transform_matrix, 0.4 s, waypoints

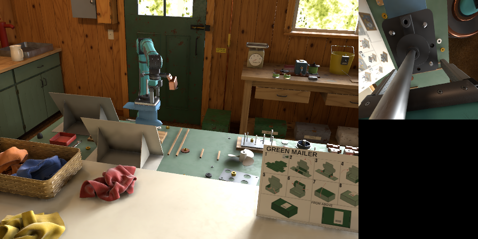R 569 236 280, 0 0 -100, -100 -1 0, 110. Base. Camera 2323 780 967, -89 -20 -41, -22 97 2
matrix: 0.012 -1.000 0.000 0.569 -1.000 -0.012 -0.001 0.236 0.001 0.000 -1.000 0.280; gripper: 0.110
base: 0.000 0.000 0.000

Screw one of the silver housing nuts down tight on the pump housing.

matrix: -0.150 -0.989 0.011 0.565 -0.989 0.150 0.005 0.278 -0.007 -0.010 -1.000 0.303; gripper: 0.064
